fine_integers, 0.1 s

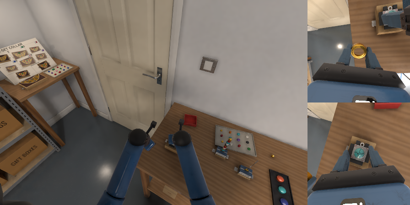R 565 -62 66, 51 4 -86, 10 -100 0, 57. L 515 83 94, 45 -13 -88, -60 -78 -19, 42. Base. Camera 112 10 802, 71 9 -70, 12 -99 0
56451,-6236,6630,-30073,-1455,-8219,5679,51532,8265,9362,-28360,10380,-7451,4187,0,0,0

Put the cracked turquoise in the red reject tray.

56919,-6223,5891,-30065,-1453,-8237,4339,51529,8268,9375,-28360,10381,-7455,3188,-3,-8,-1
